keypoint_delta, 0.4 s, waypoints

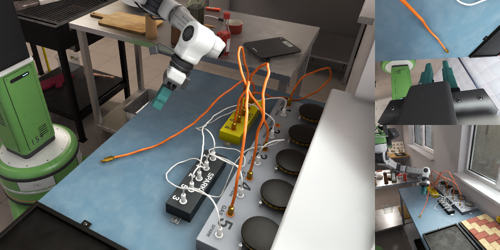R -85 566 840, -51 82 -25, 6 -25 -97, 23. Base. Camera 721, 0 61 79, 100 -1 0

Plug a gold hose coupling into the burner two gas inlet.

R444606456440445479470465483 B500500500
